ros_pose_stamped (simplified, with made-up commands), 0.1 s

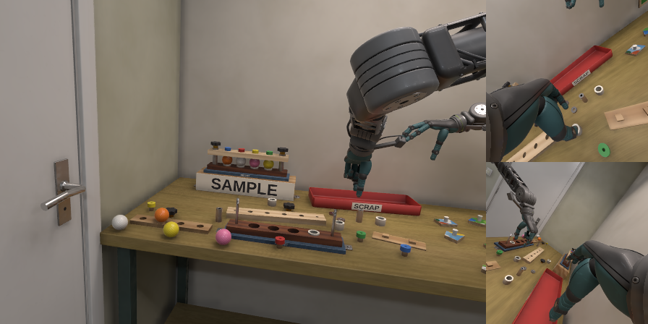R 355 -263 1097, 38 32 -87, 67 55 50, 96, tips 15 -12 123, 21 106 124, 4 106 125, -13 107 122. L 427 70 994, -1 1 -100, -52 85 1, 26, tips 16 -18 124, 15 -75 125, 6 -44 74, -10 -40 66. Base. Camera 85 999 1263, 63 -75 -22, -76 -65 6
right_pose: {position: {x: 0.3552, y: -0.2627, z: 1.0971}, orientation: {x: 0.414, y: 0.874, z: 0.234, w: 0.104}}
right_gripper: {position: 0.0960}
right_thumb: {thumb_x: 0.0149, thumb_y: -0.0120, thumb_z: 0.1231}
right_index: {index_x: 0.0211, index_y: 0.1057, index_z: 0.1242}
right_middle: {middle_x: 0.0040, middle_y: 0.1063, middle_z: 0.1253}
right_ring: {ring_x: -0.0125, ring_y: 0.1067, ring_z: 0.1216}
left_pose: {position: {x: 0.4273, y: 0.0702, z: 0.9944}, orientation: {x: 0.269, y: -0.963, z: -0.005, w: 0.002}}
left_gripper: {position: 0.0259}
left_thumb: {thumb_x: 0.0157, thumb_y: -0.0184, thumb_z: 0.1239}
left_index: {index_x: 0.0151, index_y: -0.0750, index_z: 0.1250}
left_middle: {middle_x: 0.0060, middle_y: -0.0437, middle_z: 0.0740}
left_ring: {ring_x: -0.0099, ring_y: -0.0401, ring_z: 0.0657}
base: {forward: 0.0000, left: 0.0000, turn_left: 0.000}

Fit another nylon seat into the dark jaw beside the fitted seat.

right_pose: {position: {x: 0.3555, y: -0.2628, z: 1.0975}, orientation: {x: 0.414, y: 0.874, z: 0.234, w: 0.105}}
left_pose: {position: {x: 0.4119, y: 0.0166, z: 0.9944}, orientation: {x: 0.295, y: -0.956, z: -0.005, w: 0.002}}
left_thumb: {thumb_x: 0.0159, thumb_y: -0.0176, thumb_z: 0.1243}
left_index: {index_x: 0.0151, index_y: -0.0745, index_z: 0.1250}
left_middle: {middle_x: 0.0060, middle_y: -0.0438, middle_z: 0.0742}
left_ring: {ring_x: -0.0099, ring_y: -0.0400, ring_z: 0.0657}
base: {forward: 0.0001, left: 0.0001, turn_left: 0.000}
